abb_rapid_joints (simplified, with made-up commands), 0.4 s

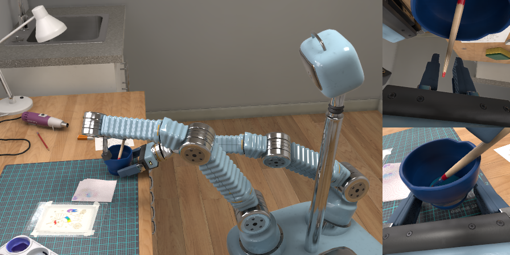R joints -84 73 -39 50 60 19 146, 364 550 24, 37 85 -39, 92 -40 1, 90. L joints 73 7 21 68 38 94 -94, 409 533 122, 61 -52 -60, 65 76 0, 26. Torso joints 234. Camera -893 825 902, 80 -34 -50, -39 -92 0
T_ROB_R: MoveAbsJ [-84.3,73.5,-39.5,49.7,60.4,19.4,145.7], v10, fine, tool0;
T_ROB_R: g_MoveTo 90.2;
T_ROB_L: MoveAbsJ [72.8,7.1,20.8,67.5,38.3,93.5,-93.7], v10, fine, tool0;
T_ROB_L: g_MoveTo 25.7;
Set_torso [233.6];

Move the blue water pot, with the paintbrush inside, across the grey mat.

T_ROB_R: MoveAbsJ [-84.4,73.7,-39.8,49.3,60.2,19.7,146.3], v10, fine, tool0;
T_ROB_R: g_MoveTo 94.0;
T_ROB_L: MoveAbsJ [67.8,6.7,21.5,59.6,18.2,98.8,-100.3], v80, fine, tool0;
